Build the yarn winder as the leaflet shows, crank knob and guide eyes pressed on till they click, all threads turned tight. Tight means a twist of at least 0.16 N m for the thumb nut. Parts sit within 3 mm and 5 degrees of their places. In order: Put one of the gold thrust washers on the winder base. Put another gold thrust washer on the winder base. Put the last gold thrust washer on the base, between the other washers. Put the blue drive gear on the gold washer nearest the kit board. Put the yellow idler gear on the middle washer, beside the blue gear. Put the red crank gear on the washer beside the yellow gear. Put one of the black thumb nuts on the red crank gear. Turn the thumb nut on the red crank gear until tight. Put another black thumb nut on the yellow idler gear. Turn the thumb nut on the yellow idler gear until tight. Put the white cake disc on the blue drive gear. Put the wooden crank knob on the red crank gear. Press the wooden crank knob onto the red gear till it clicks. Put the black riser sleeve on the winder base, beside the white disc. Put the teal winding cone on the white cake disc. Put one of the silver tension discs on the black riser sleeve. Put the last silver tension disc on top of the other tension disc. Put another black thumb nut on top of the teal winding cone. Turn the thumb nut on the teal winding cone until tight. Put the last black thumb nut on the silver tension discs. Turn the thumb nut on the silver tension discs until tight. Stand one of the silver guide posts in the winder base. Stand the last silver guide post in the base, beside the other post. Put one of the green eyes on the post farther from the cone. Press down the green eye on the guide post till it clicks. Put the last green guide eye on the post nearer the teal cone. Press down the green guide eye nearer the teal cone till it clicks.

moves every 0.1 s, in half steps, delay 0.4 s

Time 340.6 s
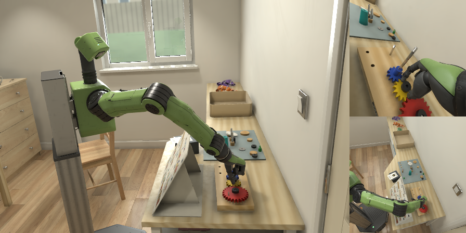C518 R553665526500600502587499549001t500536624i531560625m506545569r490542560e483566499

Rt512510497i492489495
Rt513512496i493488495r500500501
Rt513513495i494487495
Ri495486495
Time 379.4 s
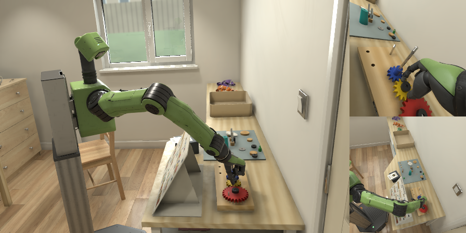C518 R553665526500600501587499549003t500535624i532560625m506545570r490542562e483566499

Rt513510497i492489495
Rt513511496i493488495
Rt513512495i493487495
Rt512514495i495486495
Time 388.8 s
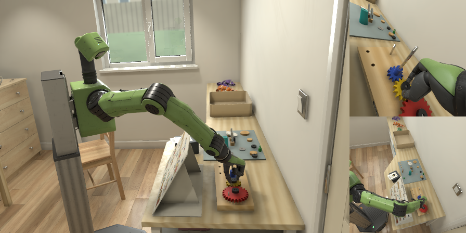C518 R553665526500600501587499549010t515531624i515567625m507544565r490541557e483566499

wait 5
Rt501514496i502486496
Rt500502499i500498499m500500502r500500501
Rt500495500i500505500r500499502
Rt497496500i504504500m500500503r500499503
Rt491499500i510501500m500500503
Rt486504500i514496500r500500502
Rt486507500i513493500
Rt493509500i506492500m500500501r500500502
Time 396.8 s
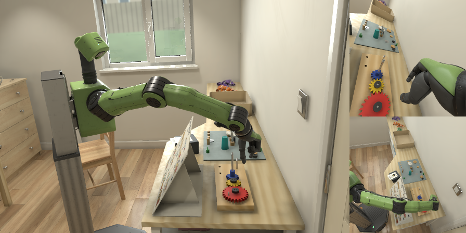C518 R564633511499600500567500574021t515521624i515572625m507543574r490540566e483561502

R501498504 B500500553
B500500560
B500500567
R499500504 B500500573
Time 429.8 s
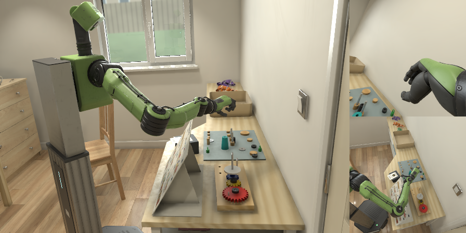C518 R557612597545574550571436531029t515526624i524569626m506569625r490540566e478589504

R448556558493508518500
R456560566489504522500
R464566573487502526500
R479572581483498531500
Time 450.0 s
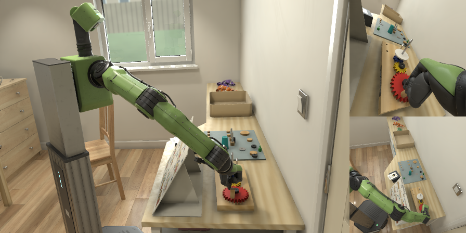C518 R546660502505600506562492578000t521544580i518546624m506544574r490540566e478569496

R506500496500506500500
hold
Ri499504501
R498494502500494500500
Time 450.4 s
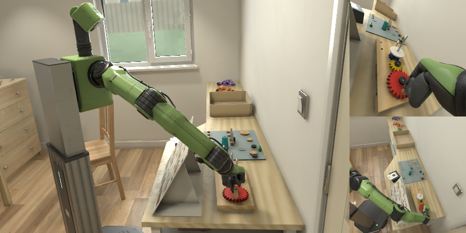C518 R548660500505600506569492572000t521544580i517547624m506544574r490540566e477569495

R496488502500488500500i499505501
R498480502500484500500i499503501
R498476502500482500500i500502501
R500470502500480500500i500501500
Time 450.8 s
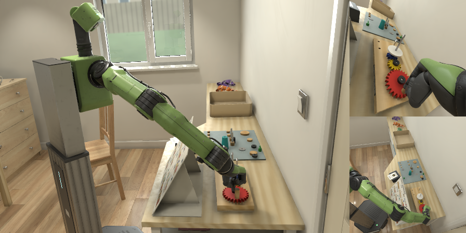C518 R548660499505600506570492571000t521544580i517547624m506544574r490540566e477569495

R500468500500480500500i500499500
R500478500
Ri500499500
R498500502500498500500
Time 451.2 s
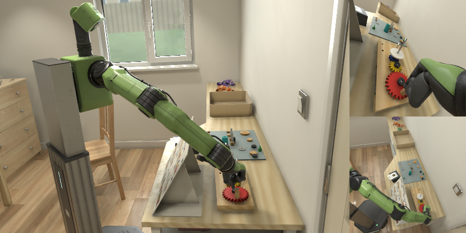C518 R548656500505600507563492577000t521544580i517549625m506544574r490540566e479568496

hold
hold
hold
hold
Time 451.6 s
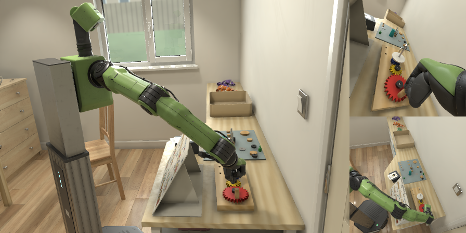C518 R548652500504600507556492583000t521544580i517548625m506544574r490540566e480566497

R510504498496512502500
R520508495492524504500
R526510497494530504500
R524508499498530502500
R522510501500528500500
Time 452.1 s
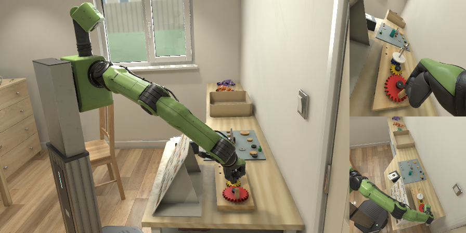C518 R548652500504600507555492583000t521544580i517548625m506544574r490540566e480566497

R518510503500524498500
R516510505500522498500
R516508505500522500500
R510510504500520500500
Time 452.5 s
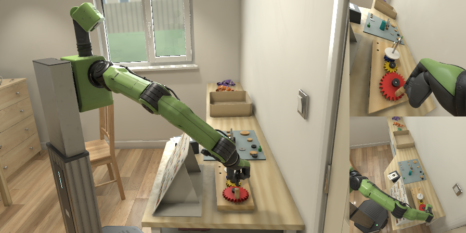C518 R552654499502600503570496572000t521544580i517548625m506544574r490540566e481565498

R504512502500516500500
R500514500500514500500
R498512498500512500500
R496510498
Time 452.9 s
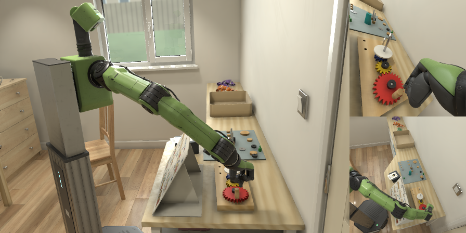C518 R556656500503600503581496559000t521544580i517548625m506544574r490540566e481565498

R494506498
R494502498500498500500
R494500496500494500500
R494498498500494500500
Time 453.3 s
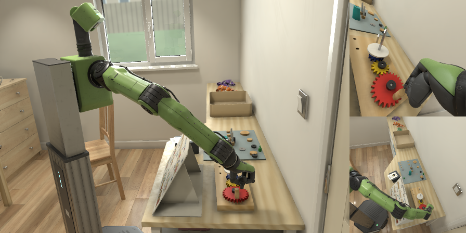C518 R556659500503600502587496550000t521544580i517548625m506544574r490540566e480566497

R496498498500494500500
hold
hold
R502496502
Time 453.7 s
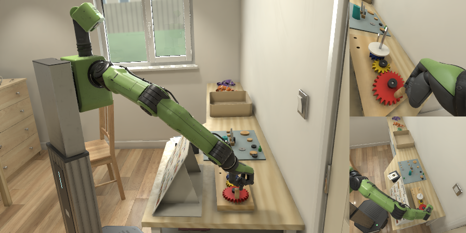C518 R555659499503600502586496551000t521544580i517548625m506544574r490540566e480567497

R504492502500496500500
R504488502500492500500
R502486502500488500500
R500482502500486500500
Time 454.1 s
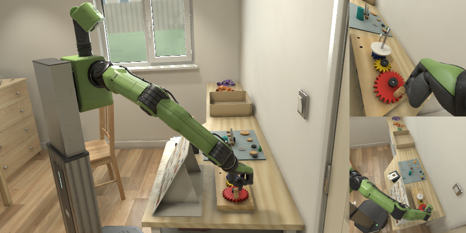C518 R555659499503600502585496553000t521544580i517548625m506544574r490540566e480567497

R500480500500484500500
R500476500500482500500
R500474500500480500500
R500482500
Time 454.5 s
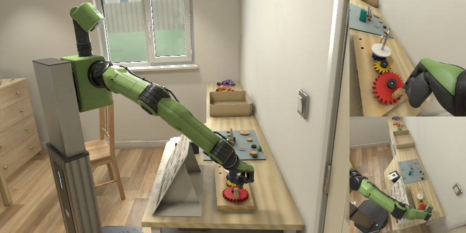C518 R555657499503600503581496558000t521544580i517548625m506544574r490540566e481566498

hold
hold
hold
R500482500500488500500
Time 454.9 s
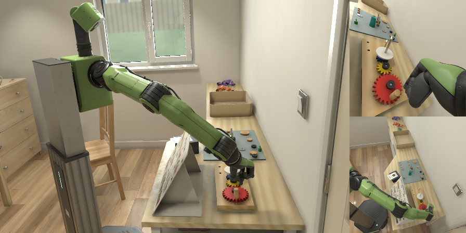C518 R556653499503600503574496567000t521544580i517548625m506544574r490540566e482565498

R500466500500478500500
R500460502500476500500
R498468502500480500500
R498480500500488500500
hold
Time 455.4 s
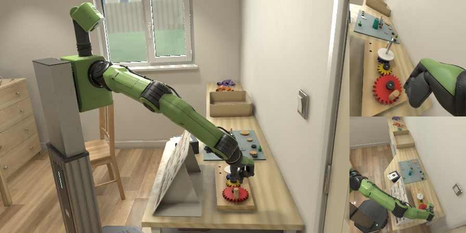C518 R556650499503600503569496572000t521544580i517548625m506544574r490540566e483563499

hold
hold
B500500503
B500500513
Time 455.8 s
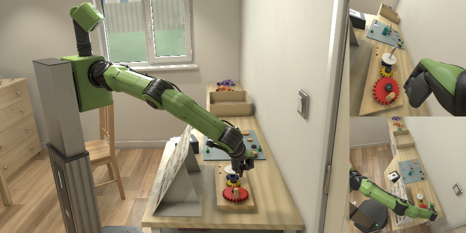C518 R555644499503600503561496579000t521544580i517548625m506544574r490540566e485562500

B500500528
R502498504 B500500544
R502498506 B500500556
R502498506 B500500566
R500500504 B500500573
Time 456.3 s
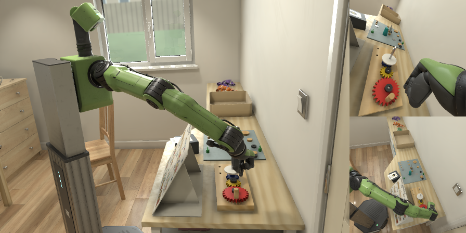C518 R556644501503600504560496580000t521544580i517548625m506544574r490540566e486562501

B500500577
R500500502498498500500 B500500577
B500500576
R499498502500500500500 B501500570
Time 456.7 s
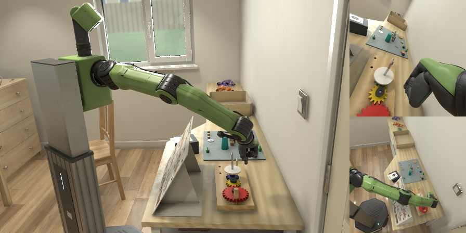C518 R567644527502600504547496588000t521544580i517548625m506544574r490540566e497562517

B501500562
R499500497 B500500551
B500500538
R498500495 B500500523
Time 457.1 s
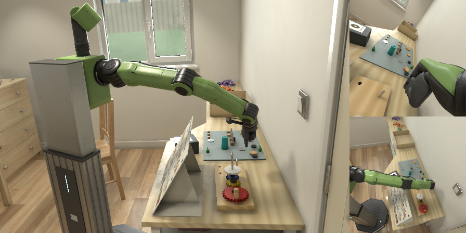C518 R575644568501600504526496596000t521544580i517548625m506544574r490540566e509561543

hold
R500500496
hold
hold
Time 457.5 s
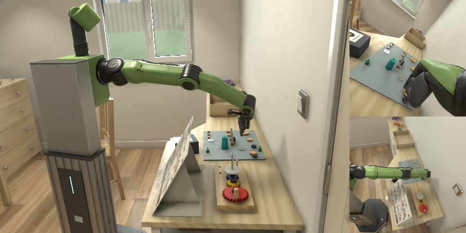C518 R575644597500600504512496599000t521544580i517548625m506544574r490540566e514562562

hold
hold
Ri500501500
Rt500500511i499512503m500500507
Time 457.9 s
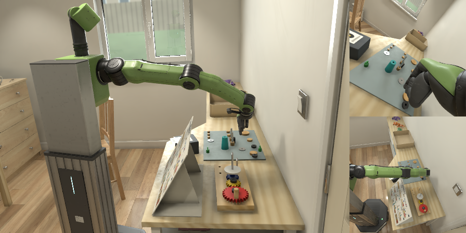C518 R575644600500600504510496599000t521544580i517548625m506544574r490540566e514562564

Rt498488533i499528505m499507527
Rt494462543i501545503m499533546
Rt495450531i506545498m500555542
Rt497458511i505527497m500549522
